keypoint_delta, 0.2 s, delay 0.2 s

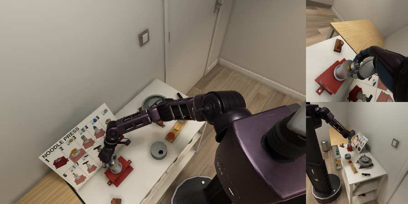R -269 904 304, 0 100 1, -52 1 -85, 28, tips 12 19 105, 20 60 105, 6 60 105, -9 34 55, -18 33 50. Base. Camera 1097, -5 80 59, 100 7 0

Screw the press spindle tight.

R499498501479501480520499511t500505500i500492500m500492500r500500500l500500500 B500500500
